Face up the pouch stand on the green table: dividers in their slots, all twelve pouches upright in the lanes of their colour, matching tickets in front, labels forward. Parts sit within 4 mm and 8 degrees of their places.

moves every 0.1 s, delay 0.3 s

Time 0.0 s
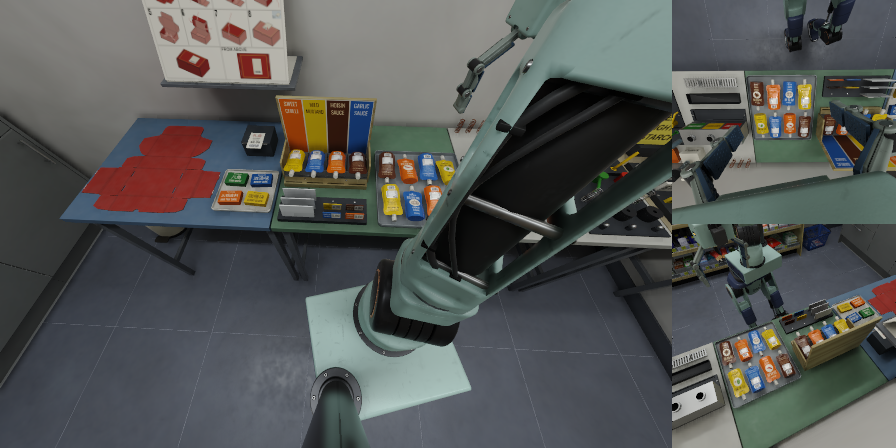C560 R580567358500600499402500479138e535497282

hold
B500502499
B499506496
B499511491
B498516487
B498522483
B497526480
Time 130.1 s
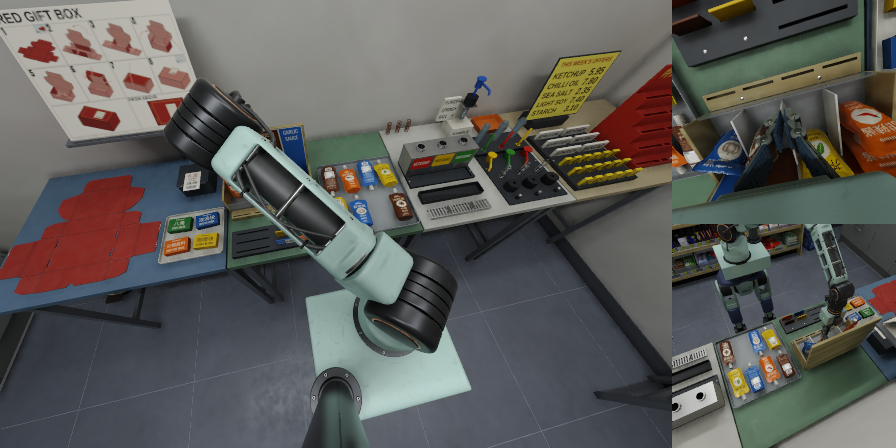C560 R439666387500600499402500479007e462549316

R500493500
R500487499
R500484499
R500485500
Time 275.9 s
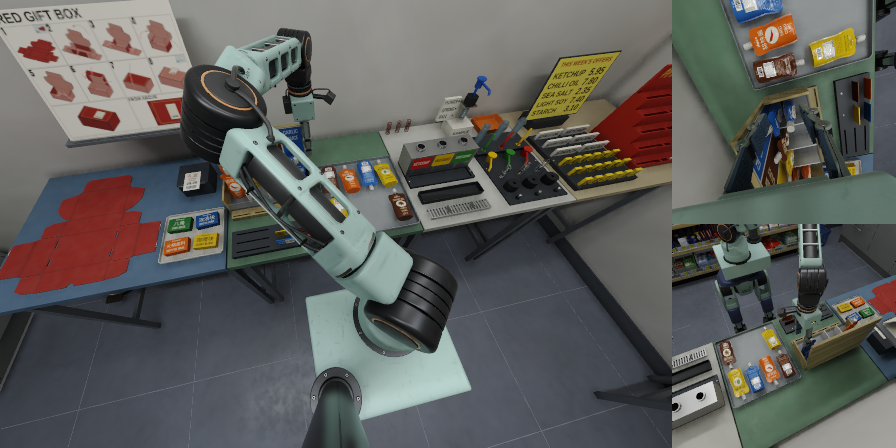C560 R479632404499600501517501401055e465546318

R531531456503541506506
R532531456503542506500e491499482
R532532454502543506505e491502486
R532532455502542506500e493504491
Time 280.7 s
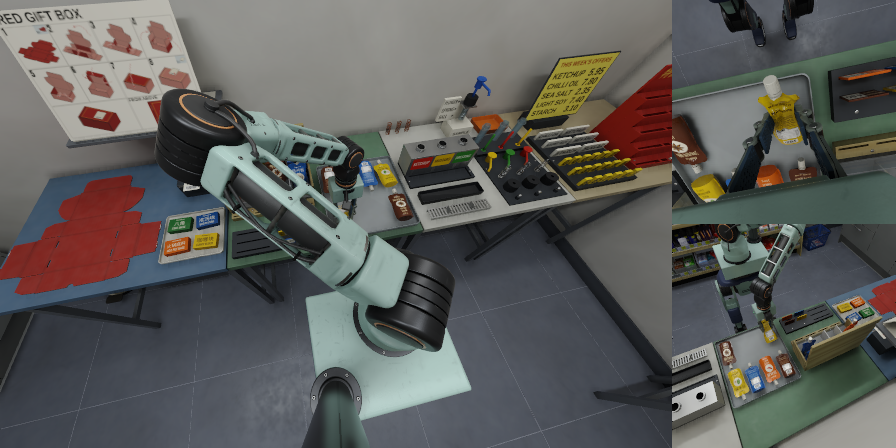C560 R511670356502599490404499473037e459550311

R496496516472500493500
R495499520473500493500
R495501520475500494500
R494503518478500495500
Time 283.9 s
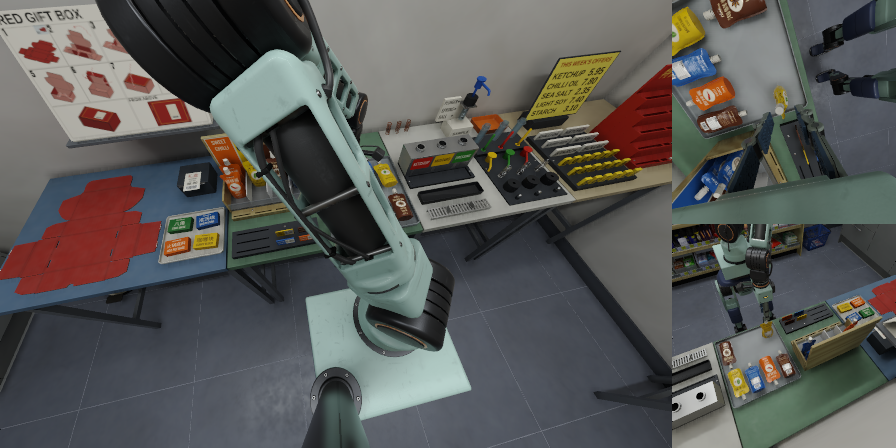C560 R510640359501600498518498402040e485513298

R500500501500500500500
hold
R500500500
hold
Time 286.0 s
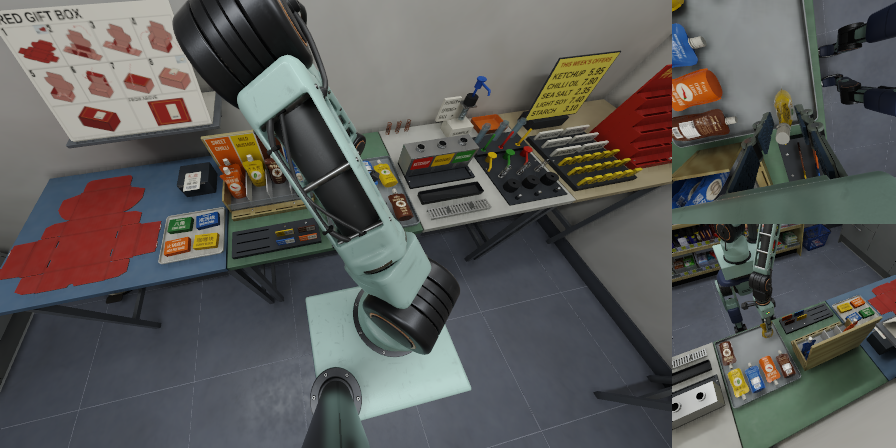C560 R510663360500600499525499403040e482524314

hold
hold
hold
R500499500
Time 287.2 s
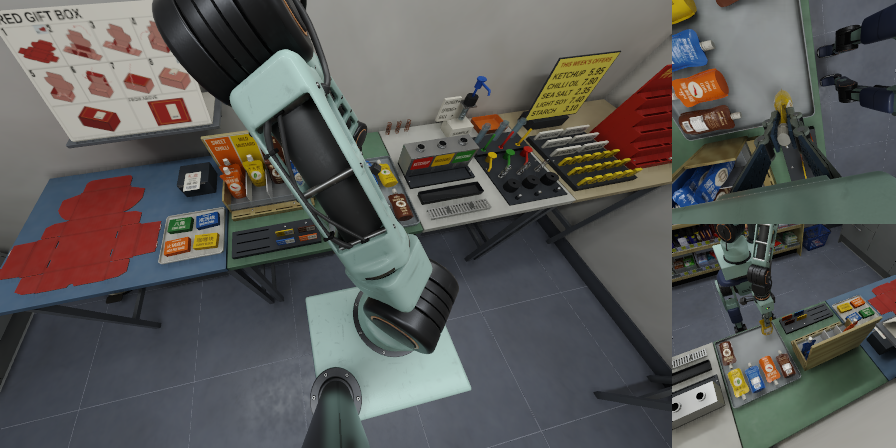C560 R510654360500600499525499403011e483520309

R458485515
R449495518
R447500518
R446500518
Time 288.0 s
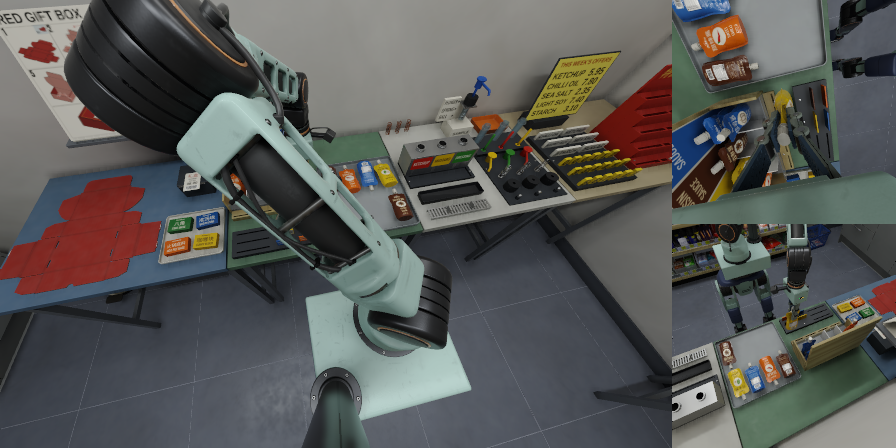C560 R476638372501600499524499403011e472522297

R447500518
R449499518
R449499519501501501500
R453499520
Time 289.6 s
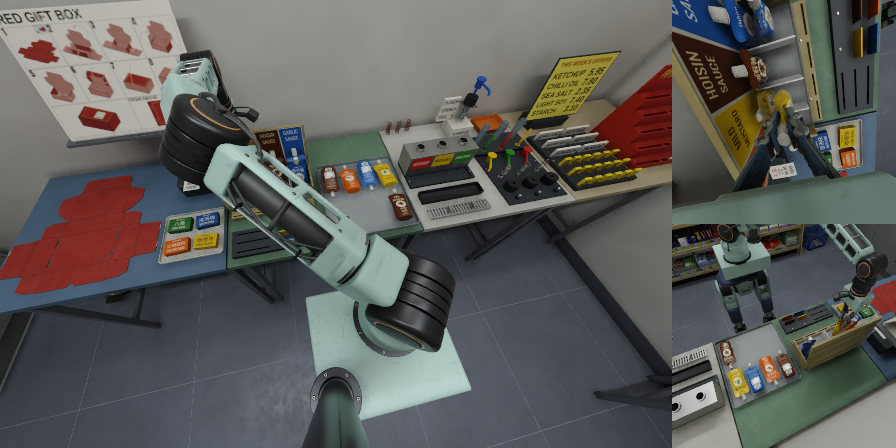C560 R426638394500600501522501402011e459552313

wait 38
R500502500
R500507500
R500515500
R500522500
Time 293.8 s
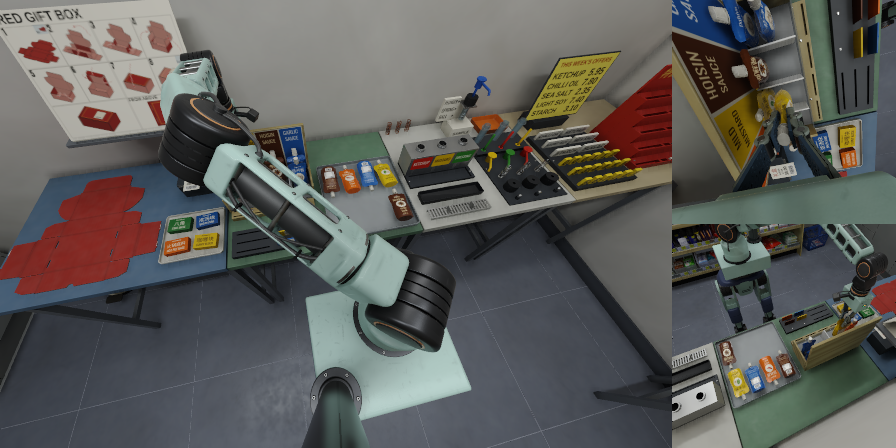C560 R426638394500600501522501402011e459552313

R501528501
R502531501
R502526501
R502519500
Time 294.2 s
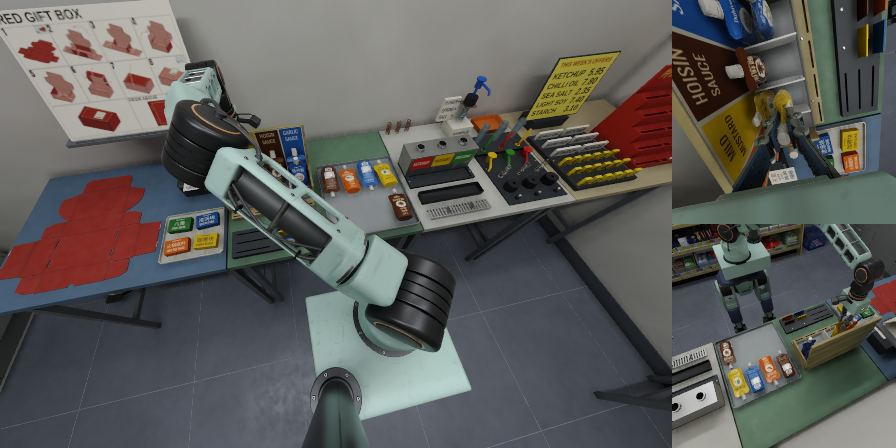C560 R426644394500600501522501402011e458554313

R501511499
R500507500500500500514
hold
R500500500
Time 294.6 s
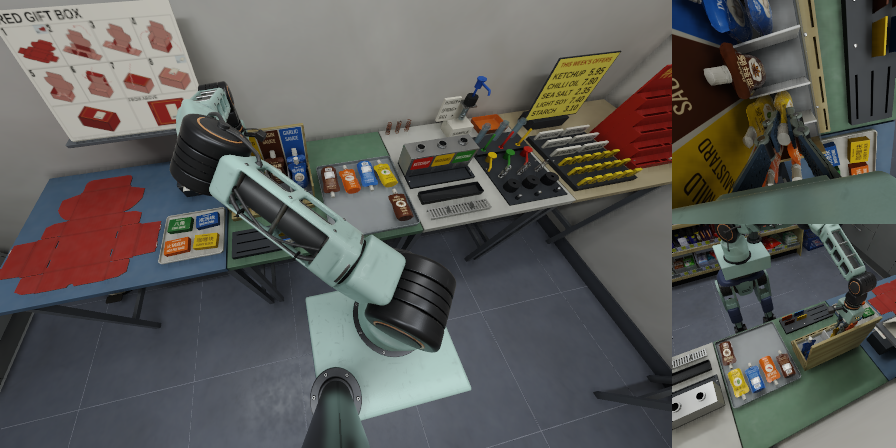C560 R427655394500600501522501402011e456560315

hold
R501500500
R506500501
R513500503e504493502
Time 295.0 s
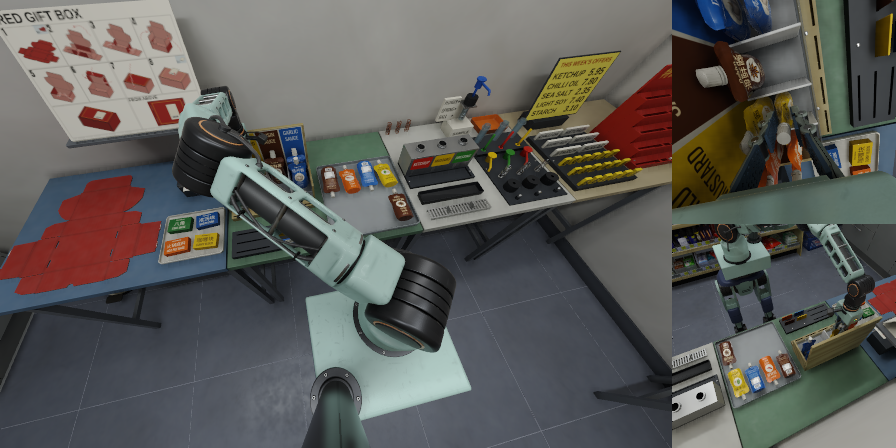C560 R427657394500600501522500402025e456561315

R517500504e506490502
R517499504
R511487502
R505472501
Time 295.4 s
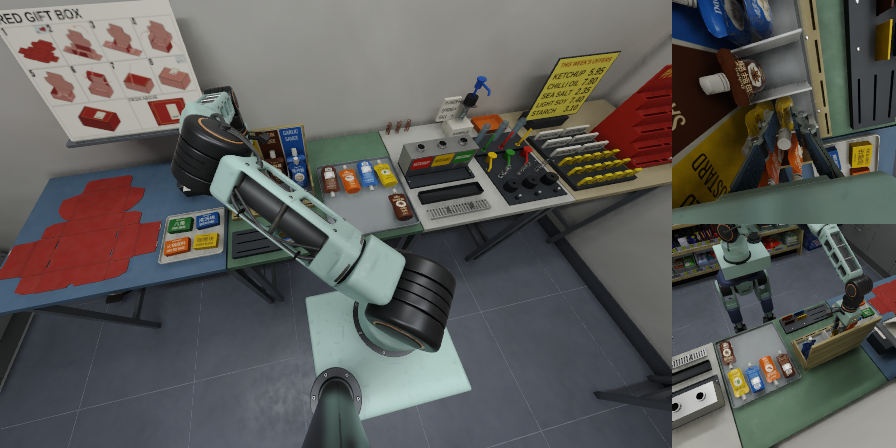C560 R430657395500600501522501402025e457559315

R501461500
R501457500500500500516
R504463500
R507471501500500500528
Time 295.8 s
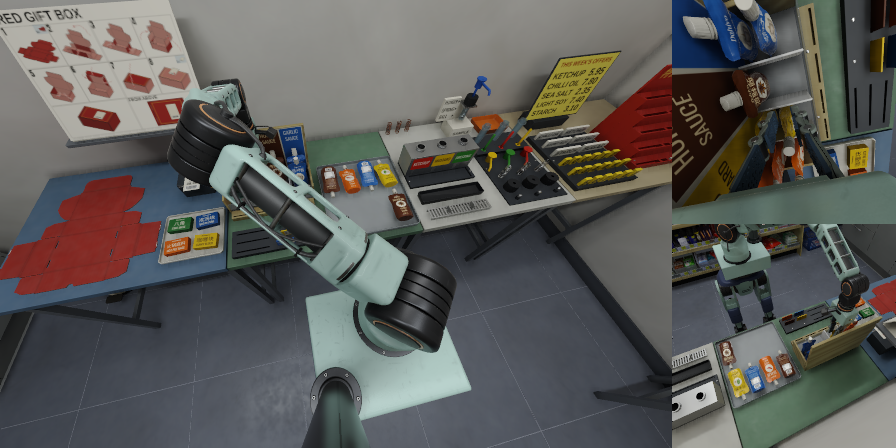C560 R435651396500600501522501402025e459554315

R508482502
R507490502
R505496501
R502498500
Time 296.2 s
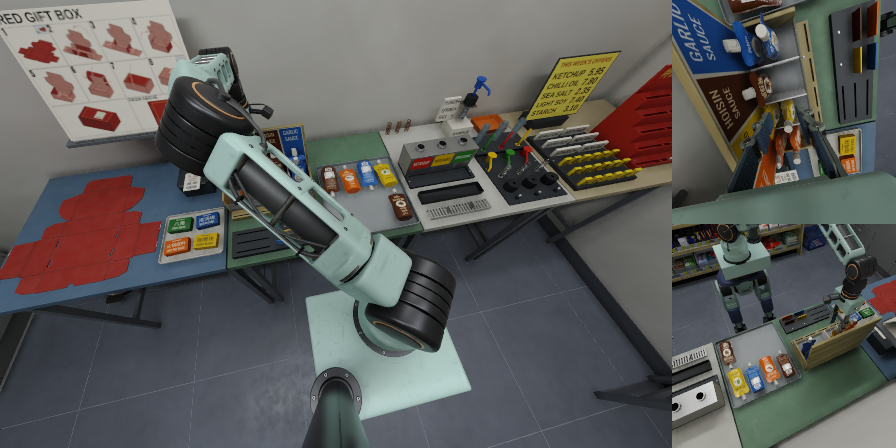C560 R436635396500600501522501402049e461546313

R501499500
hold
hold
R511501499500496500500
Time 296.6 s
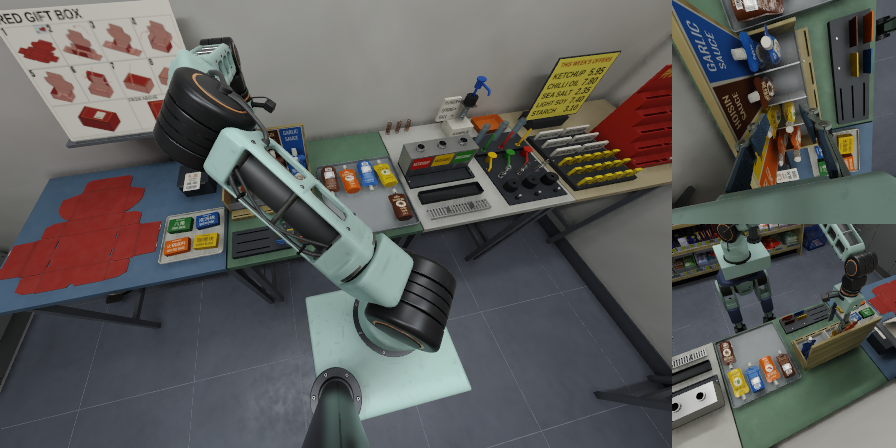C560 R439632396500600501522501402055e462545313

R526502499499491501500
R544502498498486501500
R558502497497480501507
R567503496497477502500
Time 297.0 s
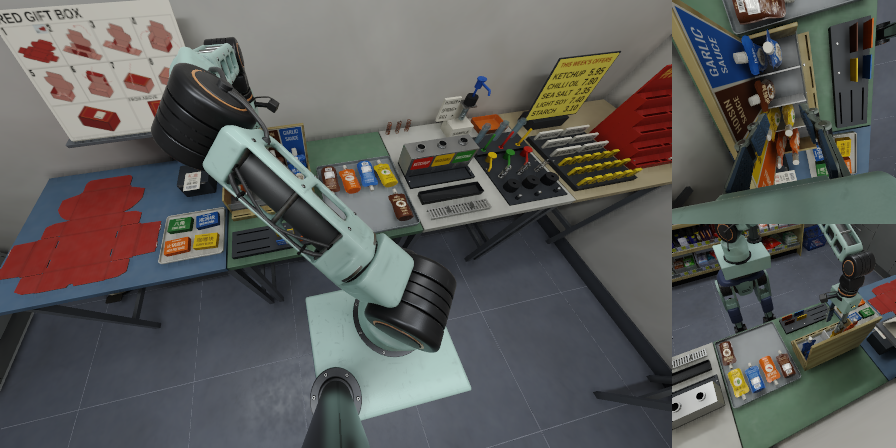C560 R443633396500600501526501403055e463543312

R569504495497476502509
R568504495496476501500
R567504496496477501500
R568506496497476501500
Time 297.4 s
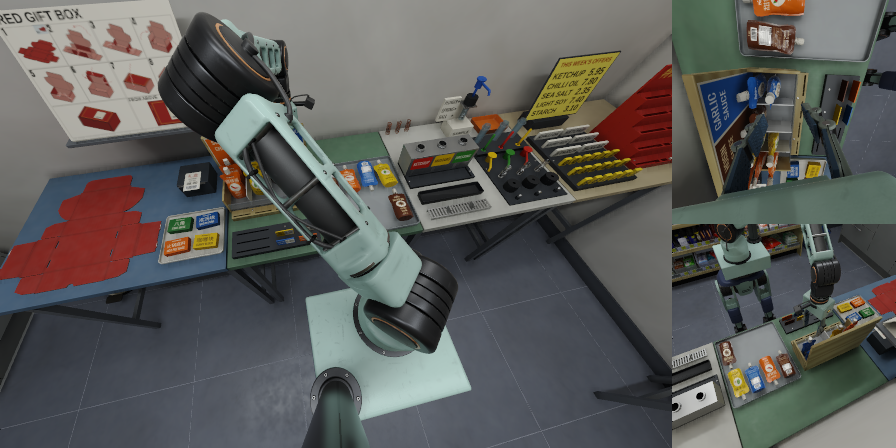C560 R468634394497600496554499416063e471534314

R568510496497476501506
R563517496497478501500
R562524497497478500500e529504524
R563527497497478501500e531508525
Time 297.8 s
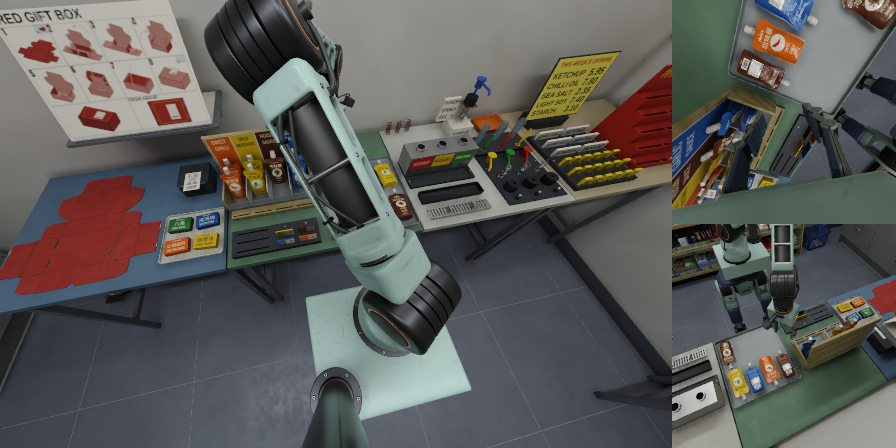C560 R498636392496599490580497440066e484528321

R564527496497478501505
R562528496498478501500
R560528497498479501500e524520525
R561527497497479501500e523523524
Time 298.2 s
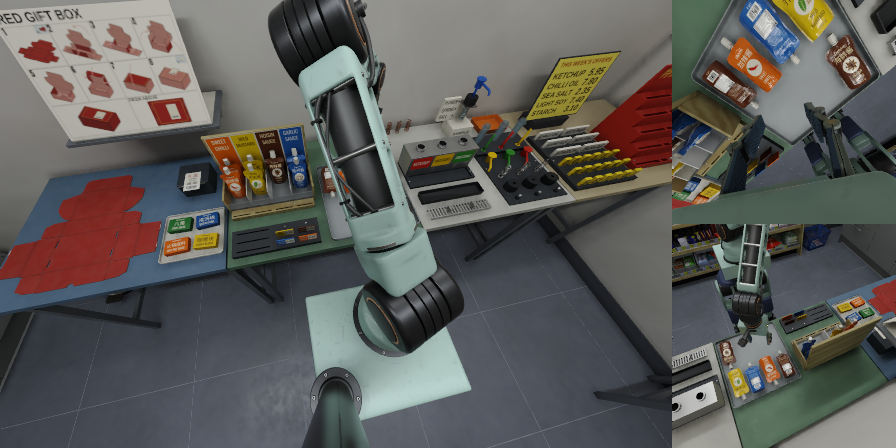C560 R525647391498599484595497470072e498529332

R558526497498480501504e524523522
R543519497499485501500e519517514
R526511498499490500500
R514506499
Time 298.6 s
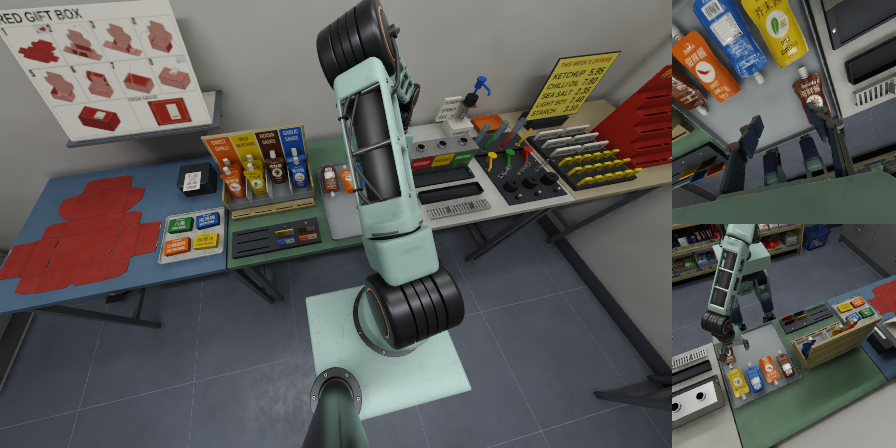C560 R552659389501598479600500503077e510538343

R506502500500498499500e498504502
Re495502501
R499500500
hold
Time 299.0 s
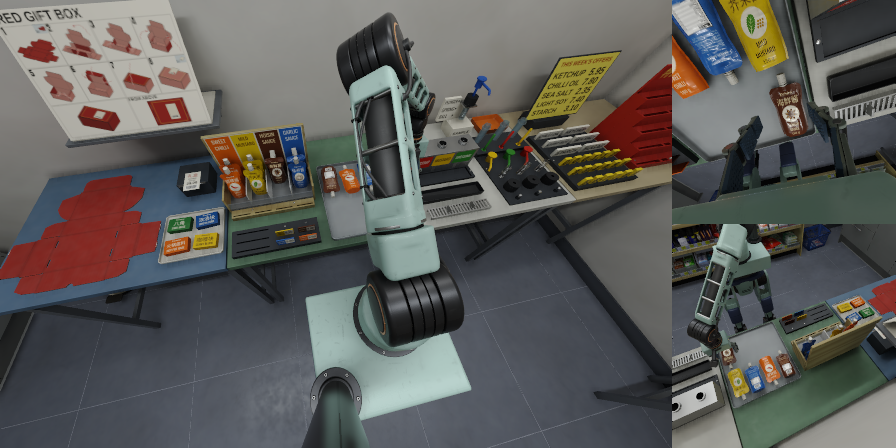C560 R563664388502598478599501515080e517544348

hold
R501506496499500500496
R502513491498500500489
R503522487496500500500
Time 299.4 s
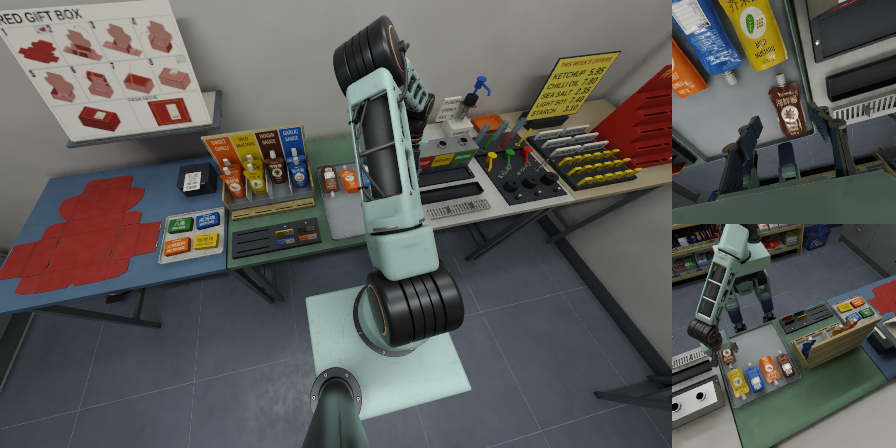C560 R563664388503598478599501516080e515544348

R502527487496500499500
R501528492497500499500
R501524497
R500520500
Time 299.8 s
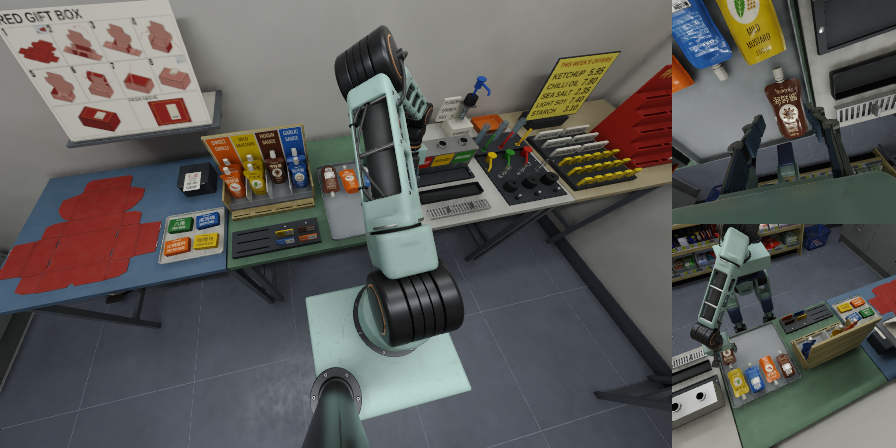C560 R564671384503597474599501516069e516548350

R499515502500500500500
R500508503
R500504503500500500489
hold
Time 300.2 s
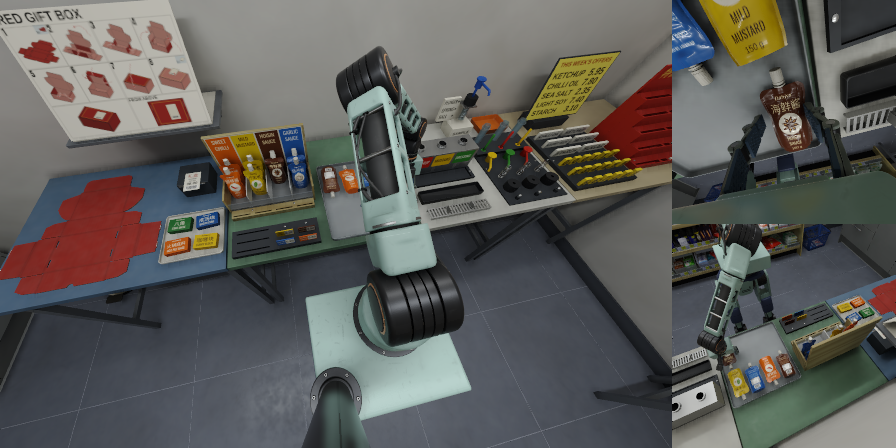C560 R564681382504596472599501516069e516555353

hold
R499501500
R499501500500500500490
hold
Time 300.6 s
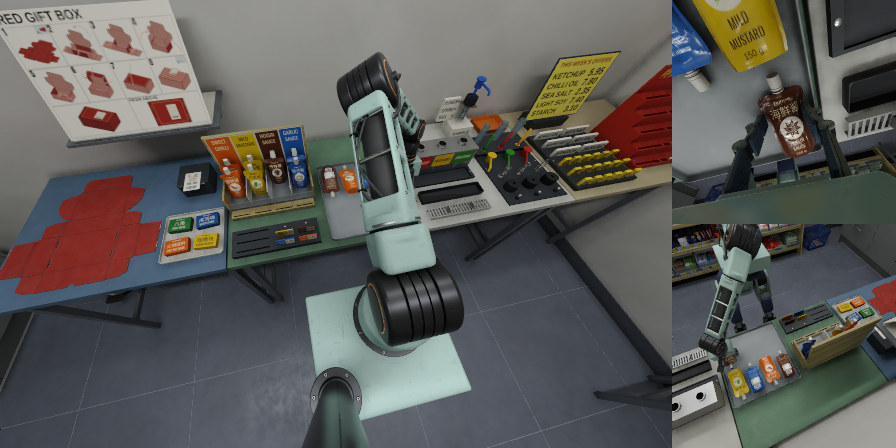C560 R564682384504596472599500516058e517558354

R499500499500500501490
R499499499500500501490
R499499500
R499500500500500501496
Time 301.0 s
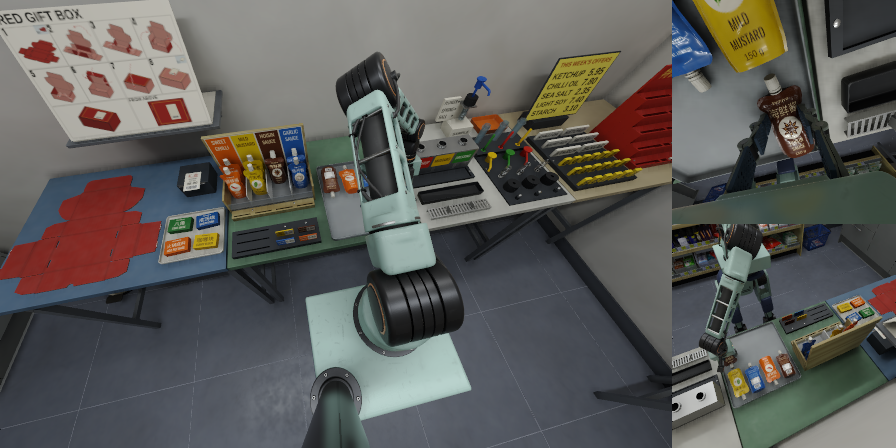C560 R564682384505596472599500516047e516558354

R500500500
R500497498504500501500
R500495497509500501500
R500491496516500503500
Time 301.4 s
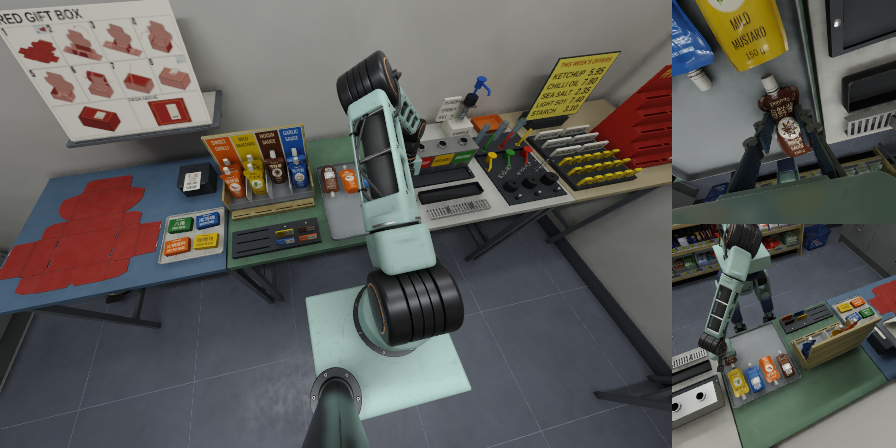C560 R564682383504596472599501516037e517557354

R500487495521500504500
R500484499525500504500
R499484504524500504500
R499486509519500503500
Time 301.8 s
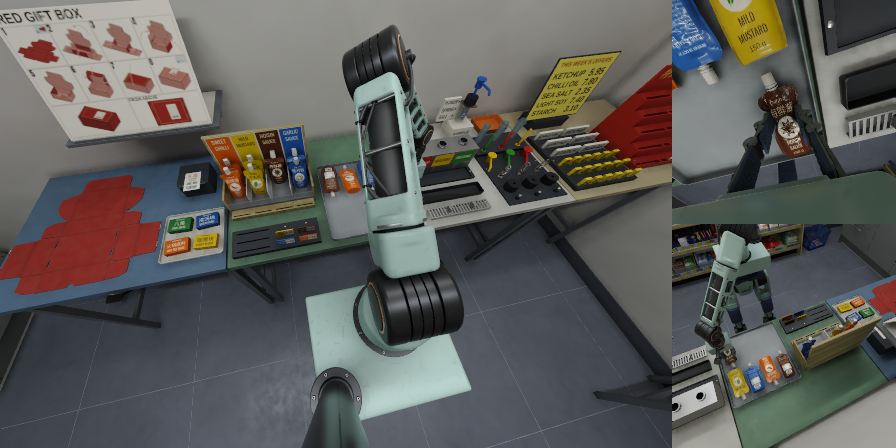C560 R564679382500600490599501516037e519547350

R499490513515500502500
R498492516513500502500e545491481
R497492515512499503500e542495483
R497493512511499503500e530498488
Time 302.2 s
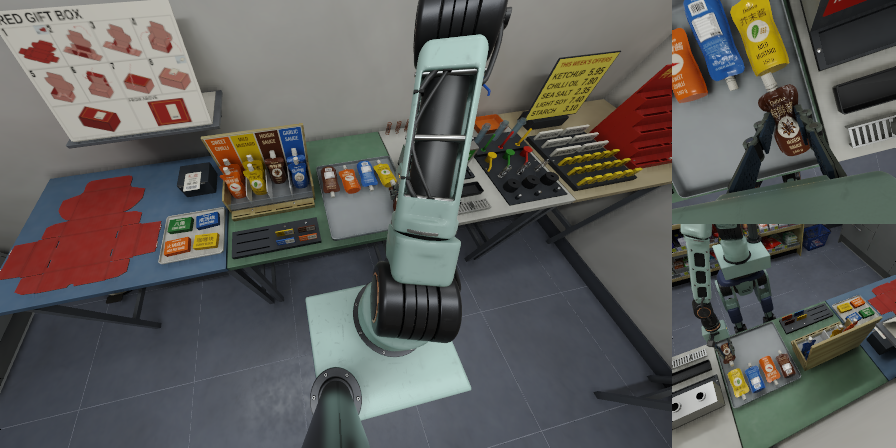C560 R563673385496597523599500516037e538528338

R497495510511500502500e510501497
R497496511511500502500e490502506
R498495512511500501500e484504509
R498495510511500502500e487505509
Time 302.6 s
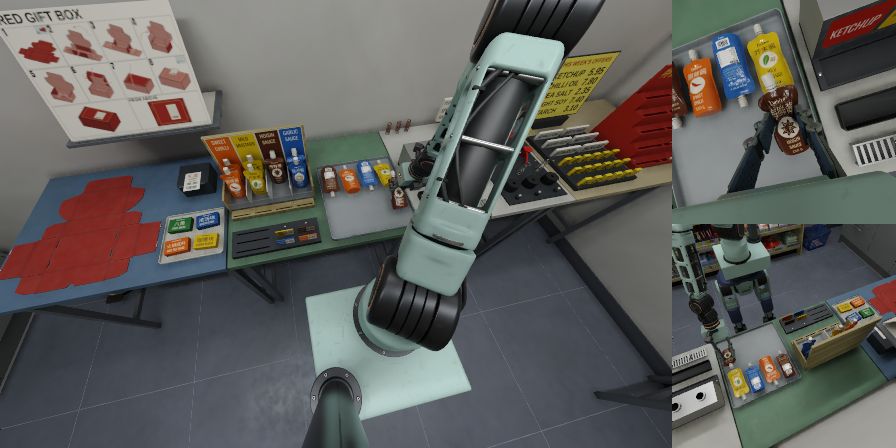C560 R561670391492592540599501516037e555525331

R499494506517500503500e488511513
R500493500523500503500e490520520
R503494492526500503500e496532526
R503495486526500504500e505545529
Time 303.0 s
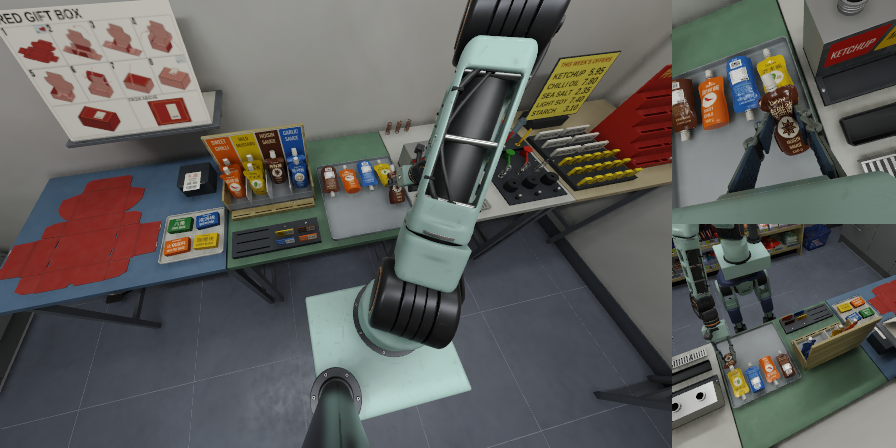C560 R561668395490583555599501516037e550527334

R503498482526500504500e512559531
R503501481526500504500e508573533
R503503482524500504500e504580528
R501504485521500504500e504572519
